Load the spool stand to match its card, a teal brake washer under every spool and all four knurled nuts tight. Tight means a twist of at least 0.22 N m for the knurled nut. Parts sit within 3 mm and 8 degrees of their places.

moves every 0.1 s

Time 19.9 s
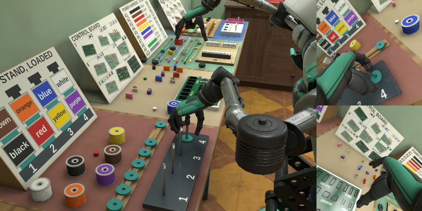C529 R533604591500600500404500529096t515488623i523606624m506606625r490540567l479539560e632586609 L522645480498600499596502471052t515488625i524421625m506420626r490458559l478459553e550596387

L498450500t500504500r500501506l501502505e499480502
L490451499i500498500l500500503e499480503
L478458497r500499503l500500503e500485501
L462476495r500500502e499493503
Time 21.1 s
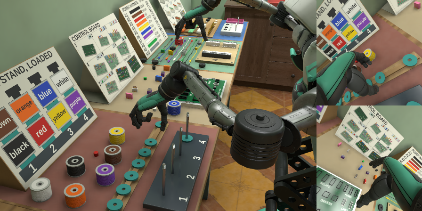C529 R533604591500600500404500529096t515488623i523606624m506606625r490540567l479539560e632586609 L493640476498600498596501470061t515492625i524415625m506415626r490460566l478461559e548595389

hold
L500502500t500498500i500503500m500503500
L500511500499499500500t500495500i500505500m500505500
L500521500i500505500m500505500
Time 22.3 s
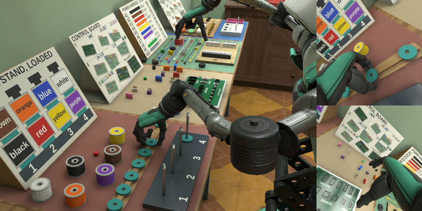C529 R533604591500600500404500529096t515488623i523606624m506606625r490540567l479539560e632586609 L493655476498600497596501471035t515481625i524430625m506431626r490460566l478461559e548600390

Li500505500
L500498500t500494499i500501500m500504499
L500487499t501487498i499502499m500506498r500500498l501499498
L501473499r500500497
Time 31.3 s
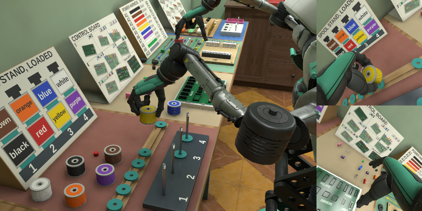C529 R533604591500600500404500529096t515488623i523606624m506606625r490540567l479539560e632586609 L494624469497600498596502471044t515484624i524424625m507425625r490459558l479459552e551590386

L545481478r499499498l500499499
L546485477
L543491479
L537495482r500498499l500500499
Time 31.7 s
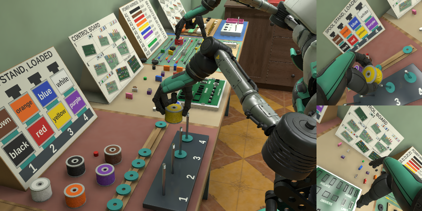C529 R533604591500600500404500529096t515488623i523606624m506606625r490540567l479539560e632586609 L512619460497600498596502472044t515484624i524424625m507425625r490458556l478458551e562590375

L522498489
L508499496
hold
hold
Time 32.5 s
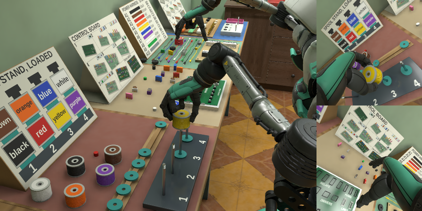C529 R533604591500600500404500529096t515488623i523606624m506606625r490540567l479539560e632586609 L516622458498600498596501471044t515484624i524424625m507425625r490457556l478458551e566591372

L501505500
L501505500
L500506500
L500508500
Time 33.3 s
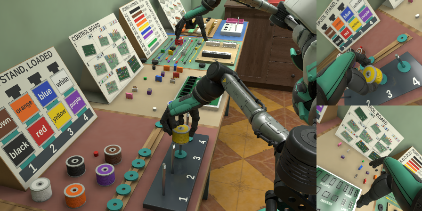C529 R533604591500600500404500529096t515488623i523606624m506606625r490540567l479539560e632586609 L516636459498600498596501471044t515484624i524424625m507425625r490457556l478458551e567594371

L500529500
L501527500e501503499
L501520500e501502499
L500511500e500501500
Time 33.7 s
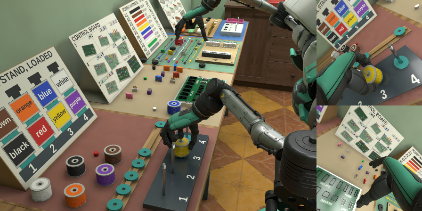C529 R533603591500600500404500529096t515488623i523606624m506606625r490540567l479539560e632586609 L516646459498600498596501471044t515484624i524424625m507425625r490457556l478458551e567596371

L500505500
hold
hold
L500500500500501500500t500490499i499504500m499506499
Lt500496500i500501500m500502500
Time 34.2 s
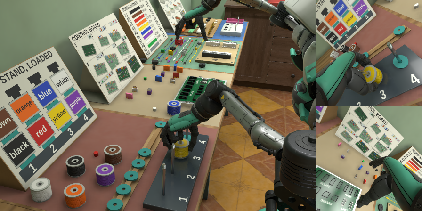C529 R533604591500600500404500529096t515488623i523606624m506606625r490540567l479539560e632586609 L516647459498600498596501471045t515484624i524424625m506425625r490457556l478458551e567596371

Lt500501500i500499500m500499500
L500498499500499500500t500501500i500499500
L500487499t500502500i500498500m500498500
L500474500t500502500i500498500m500498500
L501462501t500505500i500495500m500494500r500501501l500501501
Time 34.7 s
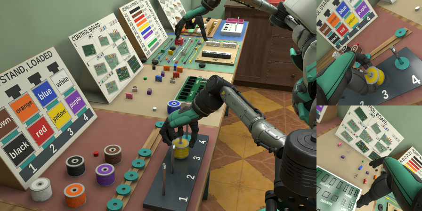C529 R533604591500600500404500529096t515488623i523606624m506606625r490540567l479539560e632586609 L515642458498600498596502471050t515487625i524422625m506422626r490457556l478458551e568595370

L498455501t500505500i500494500m500493500r500501502
L488457502i500495500r500502506l500501504
L476466503t500501500r500501504
L462483505r500501507l501501506
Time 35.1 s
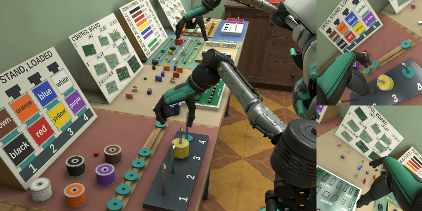C529 R533603591500600500404500529096t515488623i523606624m506606625r490540567l479539560e632586609 L511625459498600498596502471061t515492625i524416625m507416626r490459560l478460554e564592373

L455500506r500501505e480497517
L459520506r500501503l501501504e484501514
L468534504r500500502
L476539502
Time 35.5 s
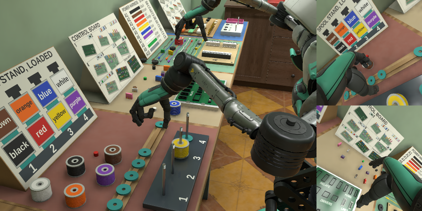C529 R533604591500600500404500529096t515488623i523606624m506606625r490540567l479539560e632586609 L494631462499600498596500471061t515491625i524416625m507415626r490460565l479461559e557592379

L483535502
L491522501
hold
hold
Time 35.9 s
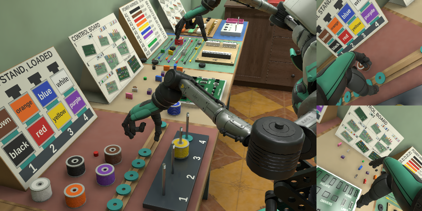C529 R533604591500600500404500529096t515488623i523606624m506606625r490540567l479539560e632586609 L489640462498600498596501471061t515491625i524416625m507415626r490460566l479461559e555595381

L501500500
L501502500t500498500i500503500m500503500
L500511500500501500500t500495500i500505500m500505500
L500521500i500505500m500505500
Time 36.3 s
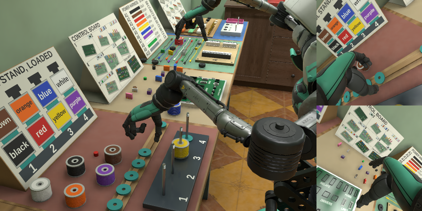C529 R533604591500600500404500529096t515488623i523606624m506606625r490540567l479539560e632586609 L489642462498600498596501471056t515489625i524418625m506418626r490460566l479461559e555596381

L501527499t500496500i500505500m500505500
L501528500t500496500i500505500m500506500
L501522500t500496500i500505500m500506500
L500514500t500496500i500505500m500506500
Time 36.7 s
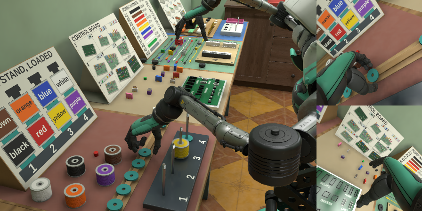C529 R533604591500600500404500529096t515488623i523606624m506606625r490540567l479539560e632586609 L489653462498600498596501470044t515484625i524425626m506425626r490460566l479461559e555599381

L500506500t500496500i500506500m500506500
Lt500496500i500506500m500506500
Lt500495500i500506500m500506500
Lt499500500i500506500m500501500
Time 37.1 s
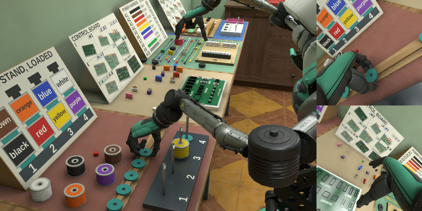C529 R533604591500600500404500529096t515488623i523606624m506606625r490540567l479539560e632586609 L489655463498600498596501470035t515481625i524431626m506432626r490460566l479461559e555600381

Lt500496499i499502499m500502499
L500498499t501490498i499503499m500504498r500500498l500500499
L500487499t501485498i499504499m500506498r500500497l501500497e500492500
L501473500t501489498i499504499m500505498r500500497
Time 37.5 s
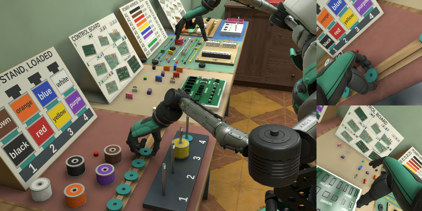C529 R533604591500600500404500529096t515488623i523606624m506606625r490540567l479539560e632586609 L489653462498600498596501471033t515480624i524432626m507432625r490460564l479461558e555598381

L507461500i499505499r500500497l501499497
L513455498r500500497
L520453497r500500497l500500498
L526454496t501488498i499506498m499506498r500500497l500500498
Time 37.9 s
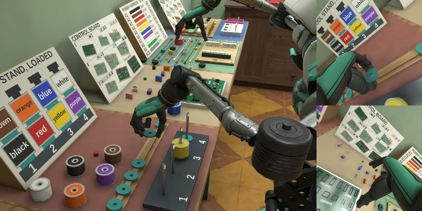C529 R533604591500600500404500529096t515488623i523606624m506606625r490540567l479539560e632586609 L494635462498600498596502471033t515480624i524432626m507432625r490460561l479460555e557594379

L534462495t501487498l500500498
L540472494r500499497l500499498
L542484494500500499500l500499498
L539493495t500487498i500507499
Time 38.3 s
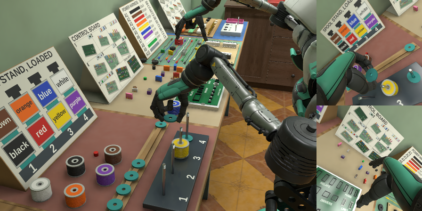C529 R533604591500600500404500529096t515488623i523606624m506606625r490540567l479539560e632586609 L510623459497600498596502471032t516480624i523432625m506432625r490459558l479460552e564591373

L524498497r499499499l500499499
hold
L501500500
Lr500499499
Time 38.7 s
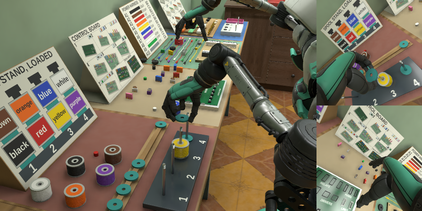C529 R533604591500600500404500529096t515488623i523606624m506606625r490540567l479539560e632586609 L516622458498600498596501471032t515480624i524432626m506432625r490458557l478459551e566591371

L500501500
L499509500
L499517500
L499515500
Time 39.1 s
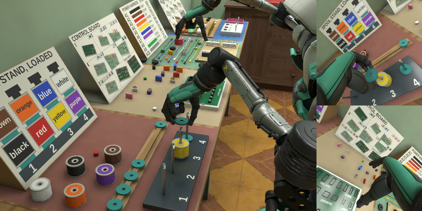C529 R533604591500600500404500529096t515488623i523606624m506606625r490540567l479539560e632586609 L516626458498600498596501471032t515480624i524432626m506432625r490458556l478459551e567592371

L500509500
L500505500
L500504500
L500504500
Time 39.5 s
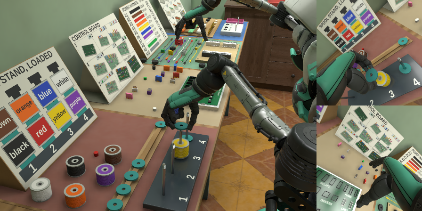C529 R533604591500600500404500529096t515488623i523606624m506606625r490540567l479539560e632586609 L515629458498600498596501471032t515480624i524432626m506432625r490458556l478459551e567593371

L500503500
hold
hold
L501500499
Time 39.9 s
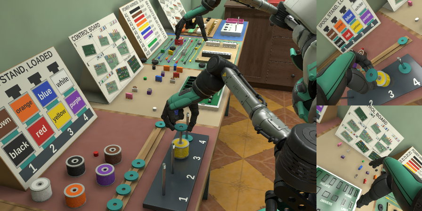C529 R533604591500600500404500529096t515488623i523606624m506606625r490540567l479539560e632586609 L515630458498600498596501471032t515480624i524432626m506432625r490458556l478459551e567593371

hold
L500501500
L500504500
L500510500
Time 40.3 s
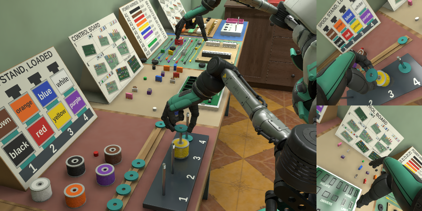C529 R533604591500600500404500529096t515488623i523606624m506606625r490540567l479539560e632586609 L515631458498600498596501471032t515480624i524432626m506432625r490458556l478459551e567593371

L500519500
L500524500
L501520500e502501498
L501512500
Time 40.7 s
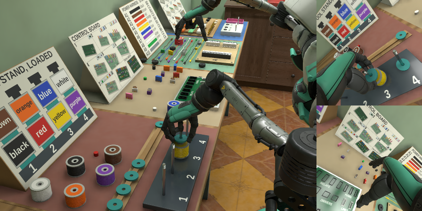C529 R533604591500600500404500529096t515488623i523606624m506606625r490540567l479539560e632586609 L515640458498600498596501471032t515480624i524432626m506432625r490458556l478459551e568595370

L500504500
L500501500
L500500500
hold
Lt501490498i499505499m501504499
L501499500500501500500t500497500i500502500m500501500
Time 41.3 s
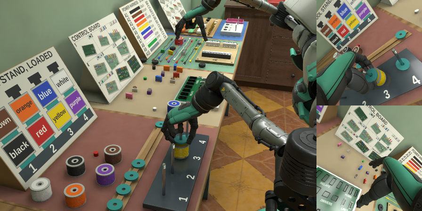C529 R533604591500600500404500529096t515488623i523606624m506606625r490540567l479539560e632586609 L515641458498600498596501471032t515480624i524432626m506432625r490458556l478459551e568595370

L500499500500502500500t500501500i500499500m500499500
L500499500500500500500t500501500i500499500
Lt500501500i500498500m500498500
L500498500500499500500t500502500i500497500m500498500
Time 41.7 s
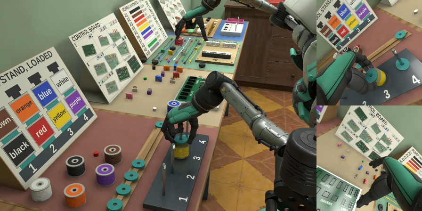C529 R533604591500600500404500529096t515488623i523606624m506606625r490540567l479539560e632586609 L515641458498600498595501470036t515482625i524430626m506430625r490458556l478459551e568595370

L500494500t500505500i500493500m500493500r500501501l500501501
L500483500t500509500i500488500m500488500r500503503l500501504
L499472500t500513500i500485500m500484500r500501506l500501503
L493463497t500511500i499487500m500486500r500501505l501501506
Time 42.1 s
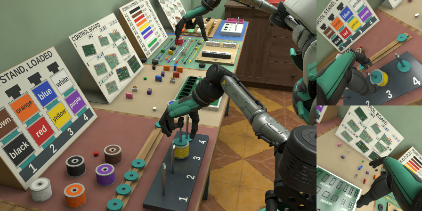C529 R533604591500600500404500529096t515488623i523606624m506606625r490540567l479539560e632586609 L515634458498600498596501471058t515491625i524417626m506418626r490460560l478460554e567593371

L484460493500501500500t500506500l501501504
L469474485500502500500r500500502l501501504
L457491479500502500500r500500502
L450501477500502500500r500500502
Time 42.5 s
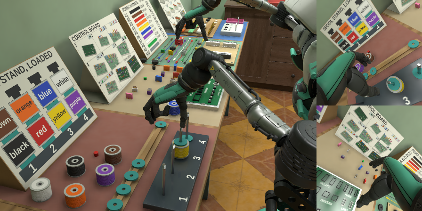C529 R533604591500600500404500529096t515488623i523606624m506606625r490540567l479539560e632586609 L503623453499600498595501469072t515497625i523410626m506410626r490460564l479461559e566592371

L450505477500502500500r500500502
L452512477500502500500e493500505
L453519477500502501500
L454523478500502501500r500500501
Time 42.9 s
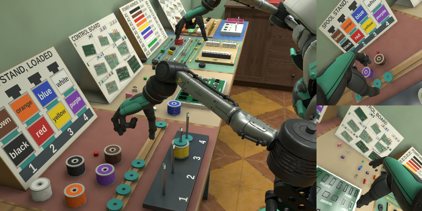C529 R533603591500600500404500529096t515488623i523606624m506606625r490540567l479539560e632586609 L482627443500600498594500465072t515497625i523410626m506410626r490460565l479461560e563592374

L455524478500502501500
L458522480
L465519484499501501500
L480511491
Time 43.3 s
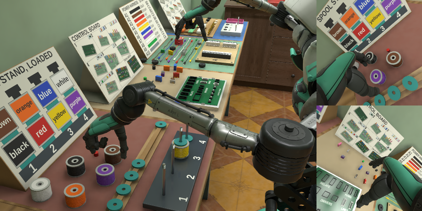C529 R533604591500600500404500529096t515488623i523606624m506606625r490540567l479539560e632586609 L464636435500600498593499463072t515497625i523410626m506410626r490460566l479461560e557595379

L494504497
L500500499500500502500
hold
hold
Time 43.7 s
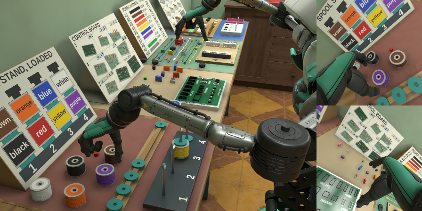C529 R533603591500600500404500529096t515488623i523606624m506606625r490540567l479539560e632586609 L463637434498600498593501463072t515497625i523410626m506410626r490460566l479461560e557595379

L500511500t500499500m500503500
L500522501t500497500i500502500m500505500
L500529501m500505500
L500529500t500497500i500503500m500505500
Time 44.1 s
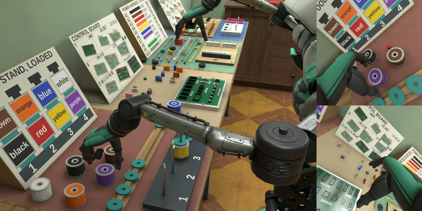C529 R533604591500600500404500529096t515488623i523606624m506606625r490540567l479539560e632586609 L462645435498600498593501463067t515495625i523411626m506414626r490460566l479461560e557597380

L501524499t500497500m500505500e500502500
L501515500t500497500i500503500m500505500
L500506500501500500500t500497500m500505500
Lt500497500i500503500m500505500
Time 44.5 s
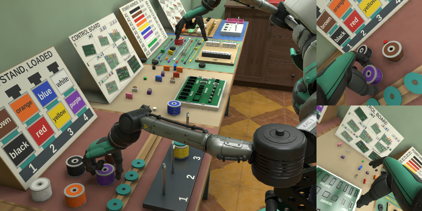C529 R533604591500600500404500529096t515488623i523606624m506606625r490540567l479539560e632586609 L463653434499600498593500462059t515491625i523415626m506420626r490460566l479461560e557598380

Lt500497500i500503500m500506500
Lt500497500i500503500m500506500
Lt500497500i500503500m500506500
Lt500496500i500504500m500506500
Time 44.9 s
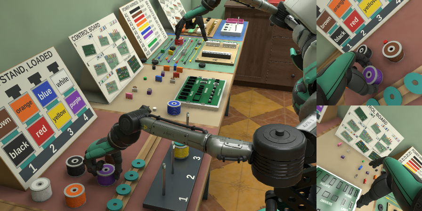C529 R533604591500600500404500529096t515488623i523606624m506606625r490540567l479539560e632586609 L462653434499600498593501462051t515488625i523418626m506426626r490460566l479461560e557598380

Lt500501499i500504499m500501499
Li500505499
Lt500501500i500505500
L501497500i500504500
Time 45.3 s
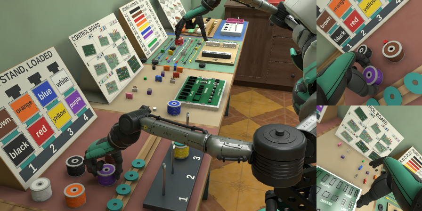C529 R533604591500600500404500529096t515488623i523606624m506606625r490540567l479539560e632586609 L462653434499600498593501462049t515490624i523424625m506427625r490460566l479461560e557598380

L501487500i500504500
L501475501i500505500
L507466506
L516463513500499500500t500496500i501500500
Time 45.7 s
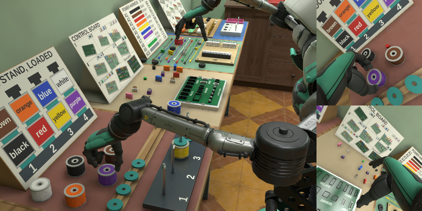C529 R533604591500600500404500529096t515488623i523606624m506606625r490540567l479539560e632586609 L464644435499600498593501463046t515490625i523430625m506427625r490460566l479461560e557596379

L526468520t500490499i500501499m500504499r500500498l500500499
L533475526500498500500t500497500i500502500m500502500r500499500l500499500
L536479528t500495500i500504500m500504500l500500501
L537479529500499499500t500495500m500503501r500500501l500500501
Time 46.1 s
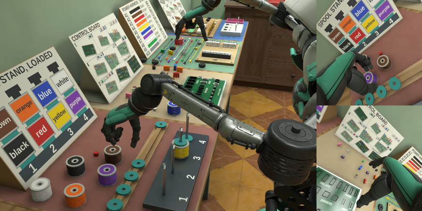C529 R533604591500600500404500529096t515488623i523606624m506606625r490540567l479539560e632586609 L477632445498600498594502465038t515484624i524432625m506430625r490459566l479461560e560594376

L538479529500499499500i500504500m500504500
L538479529500498499500t500495500i500504500m500504500e498491502
L537479529t500495500i500504500m501505500e495491505
L538481529500499499500t500495500i500504500e493492507
